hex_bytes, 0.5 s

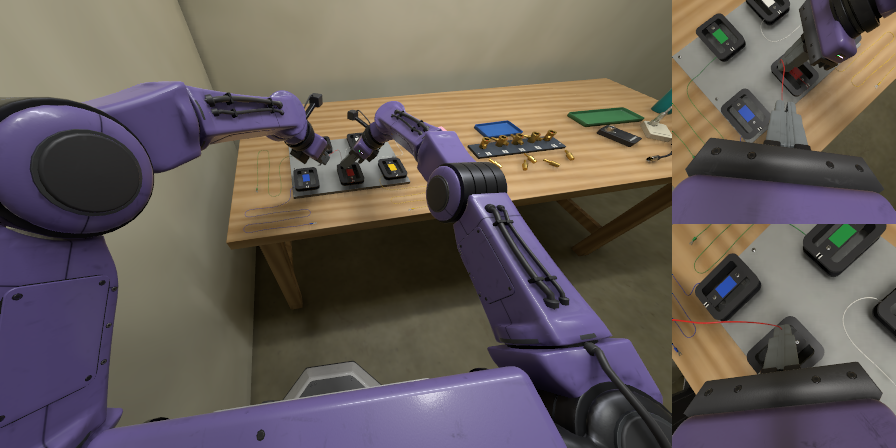R 30 477 630, -56 80 20, 38 4 92, 0. L -36 388 537, 34 80 49, 76 8 -64, 3. Camera 537, 0 79 62, 100 0 0

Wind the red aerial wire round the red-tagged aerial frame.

8457D77E0800800800FFF800800800800800800FF6
